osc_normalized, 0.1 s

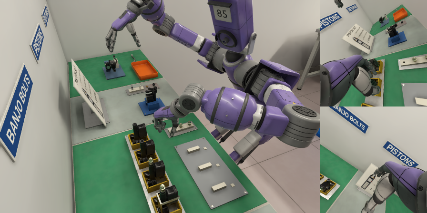R 586 -120 1183, 0 0 -100, 100 0 0, 96, tips 15 -12 123, 21 106 124, 4 106 125, -13 107 122. L 527 177 940, 6 4 -100, -52 85 0, 33, tips 15 -23 125, 24 -71 125, 7 -71 125, -10 -40 66. Base. Camera 733 726 1491, -26 -76 -59, -94 35 -4

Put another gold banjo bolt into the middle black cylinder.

[0.000, 0.000, 0.000, 0.000, 0.000, 0.000, -1.00, 0.000, 0.000, 0.000, 0.000, 0.000, 0.000, 0.000, 0.000, 0.000, 0.000, 0.000, 0.000, -0.096, -0.106, -0.033, 0.010, -0.016, -0.004, 0.31, 0.000, 0.000, 0.000, 0.000, 0.000, 0.000, 0.000, 0.000, 0.000, 0.000, 0.000, 0.000, 0.000, 0.000, 0.000]
